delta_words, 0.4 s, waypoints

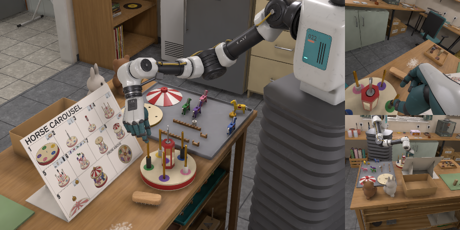R -88 892 1270, 30 95 -6, -14 -2 -99, 17, tips 15 24 124, 15 69 125, 7 43 74, -10 40 66, -22 39 59. Base. Camera 1860, 0 54 84, 100 0 0

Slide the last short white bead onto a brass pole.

R right 26 up 27 away 43 ccw 10 close 1t500500500i500500500m500500500r500500500l500500500 B500500500
